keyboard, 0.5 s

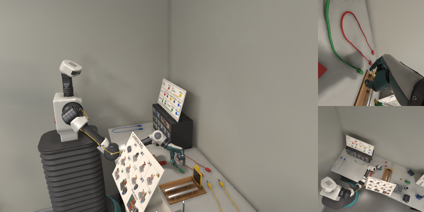R 117 772 1083, 21 73 -65, 95 -1 30, 17, tips 15 24 125, 15 70 126, 7 43 74, -10 41 66, -21 39 59. Base. Camera 824, -1 33 94, 100 2 0

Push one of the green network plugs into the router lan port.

> d4 f31 w6 i1 q4 l1
